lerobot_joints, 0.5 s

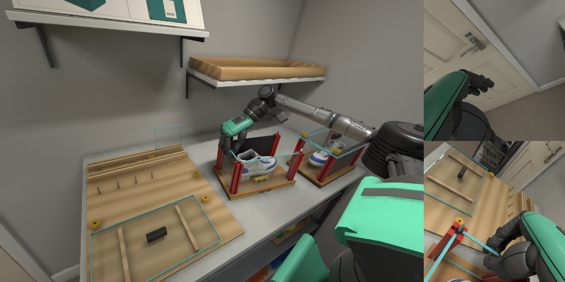R joints 106 89 -98 84 129 -80 -77, 437 -455 145, 2 5 -100, 36 93 6, 0, tips 16 37 125, 24 52 126, 7 52 126, -10 43 56, -22 42 51. L joints 91 66 -38 116 79 -107 40, 445 285 371, 0 1 -100, -100 0 0, 96, tips 15 12 123, 21 -106 124, 4 -106 125, -13 -107 122, -28 -104 102. Torso joints 235. Base. Head -42 26. Camera 130 -61 489, 61 -60 -52, -66 -75 9
{"right_j1.pos": 105.6, "right_j2.pos": 88.6, "right_j3.pos": -97.9, "right_j4.pos": 84.0, "right_j5.pos": 129.2, "right_j6.pos": -79.7, "right_j7.pos": -77.2, "right_grip.pos": 0, "right_thumb_x.pos": 15.6, "right_thumb_y.pos": 37.4, "right_thumb_z.pos": 124.6, "right_index_x.pos": 24.4, "right_index_y.pos": 51.9, "right_index_z.pos": 125.8, "right_middle_x.pos": 7.2, "right_middle_y.pos": 51.7, "right_middle_z.pos": 125.7, "right_ring_x.pos": -10.0, "right_ring_y.pos": 43.0, "right_ring_z.pos": 55.8, "right_little_x.pos": -21.9, "right_little_y.pos": 41.8, "right_little_z.pos": 50.7, "left_j1.pos": 90.7, "left_j2.pos": 66.3, "left_j3.pos": -37.8, "left_j4.pos": 115.7, "left_j5.pos": 79.3, "left_j6.pos": -106.6, "left_j7.pos": 40.0, "left_grip.pos": 100, "left_thumb_x.pos": 15.1, "left_thumb_y.pos": 12.0, "left_thumb_z.pos": 123.1, "left_index_x.pos": 21.1, "left_index_y.pos": -105.7, "left_index_z.pos": 124.2, "left_middle_x.pos": 4.0, "left_middle_y.pos": -106.2, "left_middle_z.pos": 125.3, "left_ring_x.pos": -12.5, "left_ring_y.pos": -106.9, "left_ring_z.pos": 121.5, "left_little_x.pos": -28.1, "left_little_y.pos": -104.4, "left_little_z.pos": 102.2, "t1.pos": 235.2, "forward.pos": 0.0, "left.pos": 0.0, "turn_left.pos": 0.0, "pan.pos": -41.7, "tilt.pos": 25.9}

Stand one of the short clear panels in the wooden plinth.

{"right_j1.pos": 105.0, "right_j2.pos": 88.6, "right_j3.pos": -98.1, "right_j4.pos": 84.0, "right_j5.pos": 129.4, "right_j6.pos": -78.9, "right_j7.pos": -77.7, "right_grip.pos": 0, "right_thumb_x.pos": 16.9, "right_thumb_y.pos": 47.9, "right_thumb_z.pos": 121.0, "right_index_x.pos": 22.7, "right_index_y.pos": 46.2, "right_index_z.pos": 123.7, "right_middle_x.pos": 6.1, "right_middle_y.pos": 46.4, "right_middle_z.pos": 123.1, "right_ring_x.pos": -10.1, "right_ring_y.pos": 43.2, "right_ring_z.pos": 55.7, "right_little_x.pos": -21.6, "right_little_y.pos": 41.8, "right_little_z.pos": 50.6, "left_j1.pos": 90.7, "left_j2.pos": 66.3, "left_j3.pos": -37.8, "left_j4.pos": 115.7, "left_j5.pos": 79.3, "left_j6.pos": -106.6, "left_j7.pos": 40.0, "left_grip.pos": 100, "left_thumb_x.pos": 15.1, "left_thumb_y.pos": 12.0, "left_thumb_z.pos": 123.1, "left_index_x.pos": 21.1, "left_index_y.pos": -105.7, "left_index_z.pos": 124.2, "left_middle_x.pos": 4.0, "left_middle_y.pos": -106.2, "left_middle_z.pos": 125.3, "left_ring_x.pos": -12.5, "left_ring_y.pos": -106.9, "left_ring_z.pos": 121.5, "left_little_x.pos": -28.1, "left_little_y.pos": -104.4, "left_little_z.pos": 102.2, "t1.pos": 235.2, "forward.pos": -0.1, "left.pos": -0.1, "turn_left.pos": 0.0, "pan.pos": -41.7, "tilt.pos": 25.9}
